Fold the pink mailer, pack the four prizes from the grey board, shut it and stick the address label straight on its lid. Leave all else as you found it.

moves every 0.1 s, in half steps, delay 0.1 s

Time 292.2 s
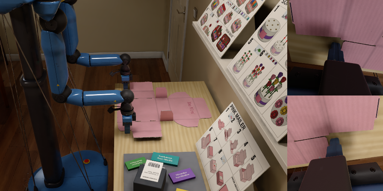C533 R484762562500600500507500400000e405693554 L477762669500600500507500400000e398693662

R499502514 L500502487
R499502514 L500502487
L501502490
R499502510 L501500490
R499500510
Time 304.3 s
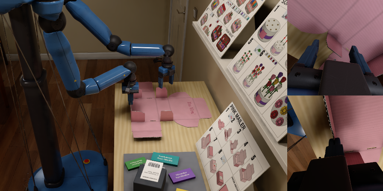C533 R487745609501600500600499507002e422692564 L541735645500600500420500439075e463670655

R500526500 L504520500
R500528500 L504534500
R500532500 L503542501
R500536500 L503542501500502500500
R500540500 L504544500
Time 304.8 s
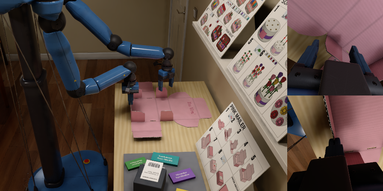C533 R487745609501600500600499507002e422692564 L541742645500600500420500440075e464668655

R500544500 L503542501
L495532503500502500500
R502542499 L485518501500504500500
L478506501500504500500
L479496502500504500500
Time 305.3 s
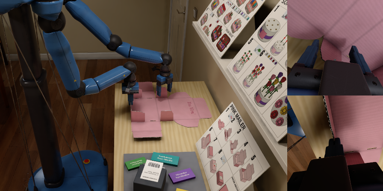C533 R487746609501600500600499507003e422692564 L538749645501600500419501442075e460672655

L474490503500510504500
L472484503500516504500
L467482506500522504500
L461482507500526504500
L455484508500528504500
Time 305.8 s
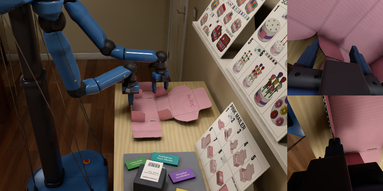C533 R488746610501600500600499507002e422692564 L531743646502600500411502455075e450679656

L450486509500530504500
L447492508500530504500
L447498508500530504500
L450506509498530505500
L455510508498528505500
